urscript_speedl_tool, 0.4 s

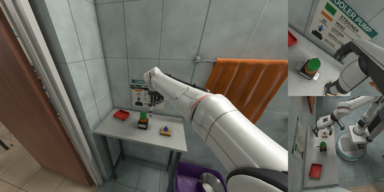R 56 390 558, 1 100 0, 20 0 98, 98, tips 21 8 177, 34 126 178, 9 128 178, -14 57 93, -31 56 84. Camera 586, 0 46 89, 100 0 0

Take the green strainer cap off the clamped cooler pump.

speedl(in_tool([0.156, 0.045, 0.004, 0.01, 0.00, 0.04]), a=5)
rq_move(62)
set_thumb([0.000, 0.000, 0.000])
set_index([0.000, 0.000, 0.000])
set_middle([0.000, 0.000, 0.000])
set_ring([0.000, 0.000, 0.000])
set_little([0.000, 0.000, 0.000])
